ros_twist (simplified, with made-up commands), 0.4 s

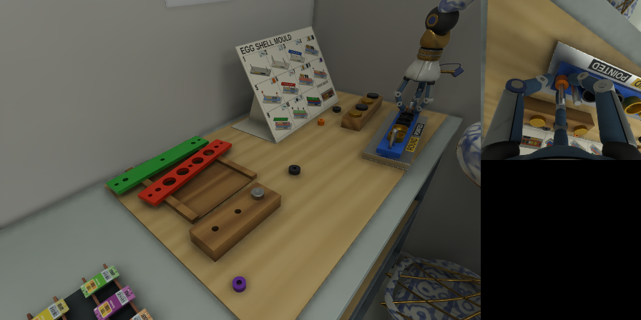R 391 -134 63, 2 1 -100, 1 100 1, 27, tips 0 -21 146, 18 11 146, -19 10 146. Base. Camera 203 824 425, 60 -58 -55, -72 -70 -5

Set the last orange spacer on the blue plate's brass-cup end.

twist: {linear: {x: 0.005, y: 0.004, z: 0.108}, angular: {x: 0.00, y: 0.00, z: -0.04}}
gripper: {position: 0.028}
thumb: {thumb_x: 0.000, thumb_y: 0.000, thumb_z: 0.000}
index: {index_x: 0.000, index_y: 0.000, index_z: 0.000}
middle: {middle_x: 0.000, middle_y: 0.000, middle_z: 0.000}
cmd_vel: {linear: {x: 0.000, y: 0.000}, angular: {z: 0.000}}
